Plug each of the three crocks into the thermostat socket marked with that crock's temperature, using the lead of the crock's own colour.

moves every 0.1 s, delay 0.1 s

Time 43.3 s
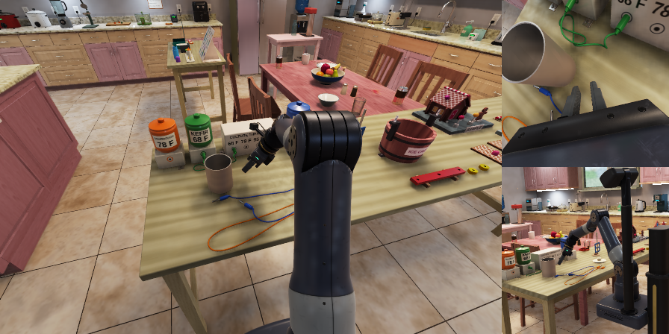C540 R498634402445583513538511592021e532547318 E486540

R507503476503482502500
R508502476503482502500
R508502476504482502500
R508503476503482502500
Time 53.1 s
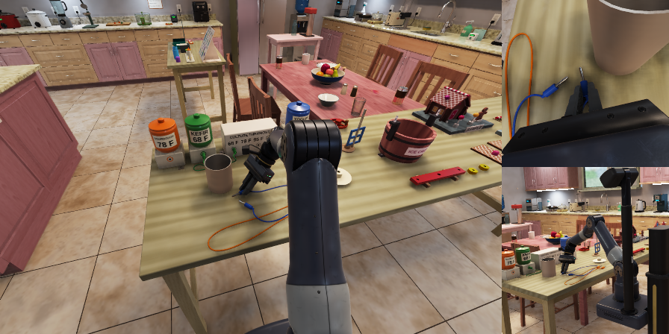C540 R495645384446578469450500587012e530556328 E486540

R503484501500502500500
R508480505500504500500
R517479511500507501500
R525481517500511501500
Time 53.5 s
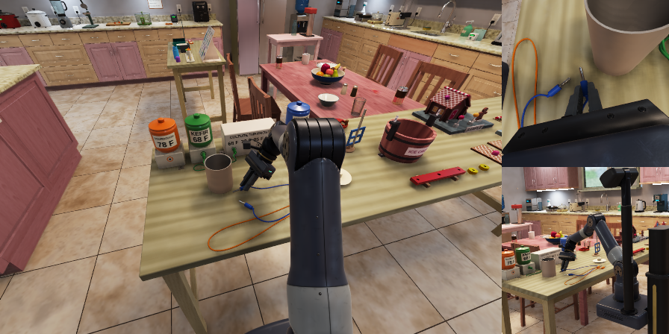C540 R497639385445578471454500589012e533554326 E486540

R532485523500515500500
R535489527500517500500
R534492527500518500500
R527494524500518500500
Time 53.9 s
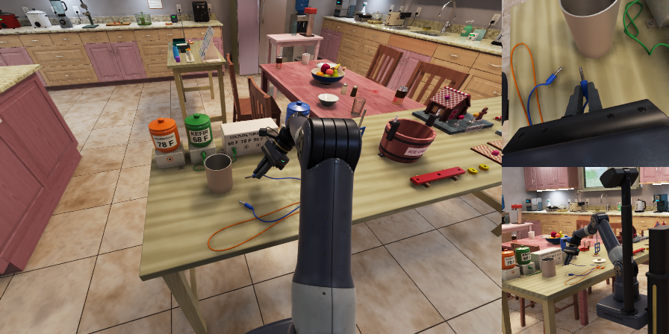C540 R509633395440578482472500596012e538555327 E486540

R520495520501518500500
R516496518501518500500
R514495518501519500500
R513496518500519500500
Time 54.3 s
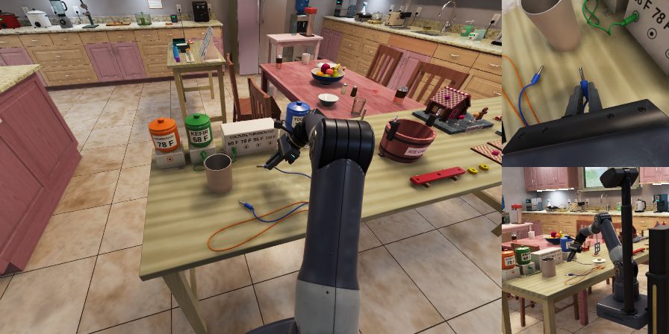C540 R520631406437578502503500600012e544555326 E486540

R513496517500518500500
R513496517501518500500
R513496517501518500500
R514496517501518500500
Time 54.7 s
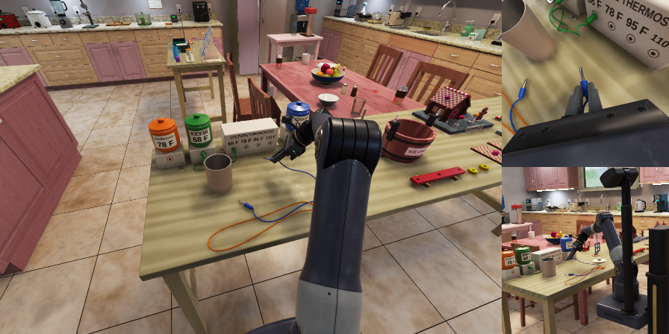C540 R525630413440578517528500596012e545554325 E486540

R514496517501519500500
R514495517501519500500
R514496516500518499500
R514496516500518500500
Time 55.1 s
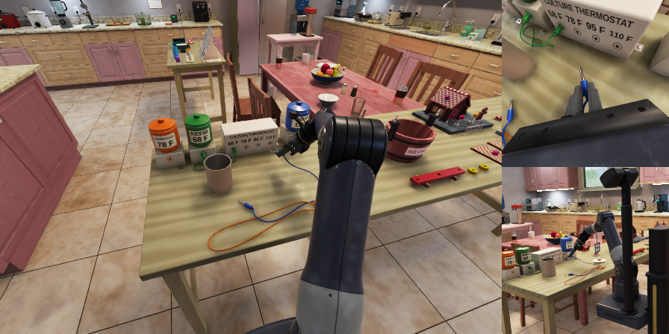C540 R532628422449578536557500582012e546552323 E486540

R514496516501518500500
R515497515500518500500
R514497514500518500500
R514496514500519500500
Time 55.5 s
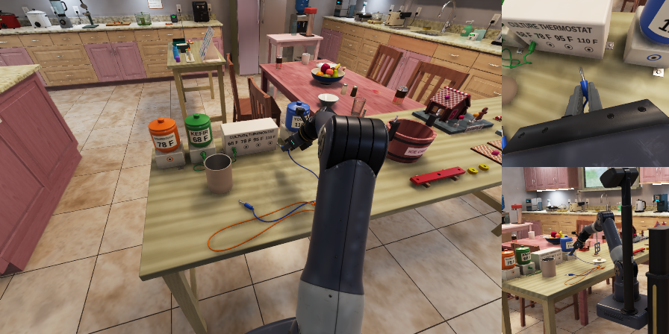C540 R538627429460578548577500564012e545552323 E486540

R514496513500518500500
R514496513500518500500
R513497512501517501500
R510497510501514500500
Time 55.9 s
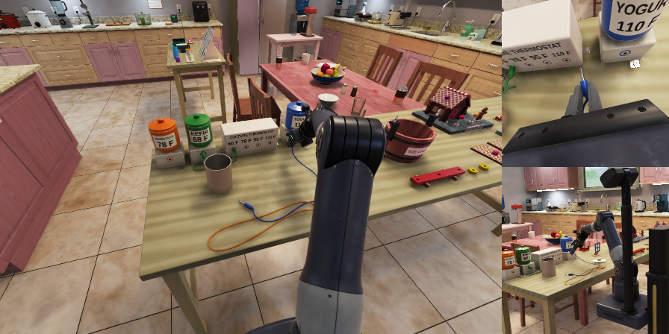C540 R544626435475578557592500540012e544552323 E486540

R508498507500510500500
R505498504500506500500
R503499501
hold
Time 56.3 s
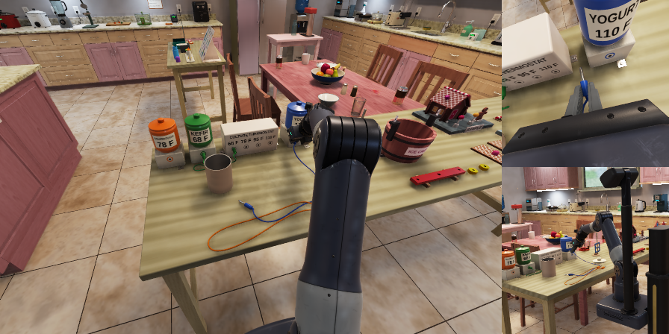C540 R547626439483578560596500528012e544553324 E486540

hold
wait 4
R504502500
R509506503
R516511507
